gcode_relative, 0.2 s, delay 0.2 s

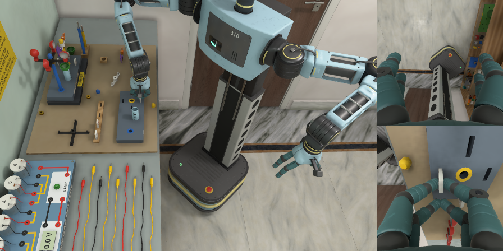R 317 -266 67, -13 -17 -98, 75 -66 2, 0, tips 19 -7 131, 19 9 131, -19 6 130, -19 -5 130. L 252 470 239, 0 0 -100, 77 -64 0, 112, tips 19 66 131, 19 -66 131, -19 -66 131, -19 66 131. Base. Camera 941 525 1139, -48 -38 -79, -70 71 8

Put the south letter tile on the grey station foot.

T1 M100 (thumb) 0.0 -7.0 4.3
T1 M100 (index) 0.0 10.9 7.3
T1 M100 (middle) 0.0 9.0 6.2
T1 M100 (ring) 0.0 -9.4 6.8
